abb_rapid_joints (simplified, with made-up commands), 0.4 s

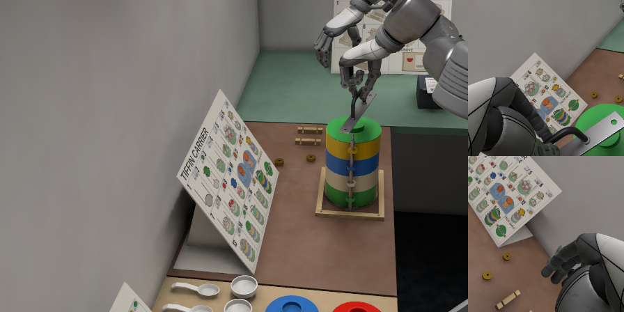R joints 108 87 -111 127 75 -38 45, 607 -286 264, 0 0 -100, 90 43 0, 71, tips 12 8 134, 25 95 135, 7 95 135, -11 95 131. L joints 102 64 -80 136 71 -72 84, 546 75 336, 0 0 -100, -96 29 0, 0, tips 17 -42 134, 18 -59 135, 7 -48 73, -11 -45 65. Torso joints 700. Base. Camera 539 1319 950, 21 -82 -53, -98 -20 -7
T_ROB_R: MoveAbsJ [107.7,86.5,-110.9,126.6,75.3,-38.3,45.0], v10, fine, tool0;
T_ROB_R: g_MoveTo 70.8;
T_ROB_R: Set_thumb [11.6,7.6,133.6];
T_ROB_R: Set_index [24.7,94.6,135.2];
T_ROB_R: Set_middle [6.6,94.6,135.0];
T_ROB_R: Set_ring [-11.3,95.3,131.5];
T_ROB_L: MoveAbsJ [101.9,64.0,-79.8,136.2,71.2,-72.2,83.8], v10, fine, tool0;
T_ROB_L: g_MoveTo 0.0;
T_ROB_L: Set_thumb [17.1,-42.1,134.3];
T_ROB_L: Set_index [17.7,-59.3,135.2];
T_ROB_L: Set_middle [7.0,-47.8,72.8];
T_ROB_L: Set_ring [-10.8,-45.1,64.9];
Set_torso [699.8];
Set_base [0.0,0.0,0.0];

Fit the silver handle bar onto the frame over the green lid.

T_ROB_R: MoveAbsJ [107.8,86.6,-110.9,126.6,75.3,-38.3,45.0], v10, fine, tool0;
T_ROB_R: g_MoveTo 71.2;
T_ROB_R: Set_thumb [11.7,7.3,133.6];
T_ROB_R: Set_index [25.0,95.3,135.1];
T_ROB_R: Set_middle [6.6,95.3,135.2];
T_ROB_R: Set_ring [-11.3,95.8,131.4];
T_ROB_L: MoveAbsJ [105.7,49.1,-84.0,128.3,69.7,-82.3,103.0], v200, fine, tool0;
T_ROB_L: Set_thumb [16.1,-47.0,133.3];
T_ROB_L: Set_index [17.9,-54.9,134.3];
T_ROB_L: Set_middle [6.9,-47.7,73.3];
T_ROB_L: Set_ring [-10.8,-44.7,65.2];
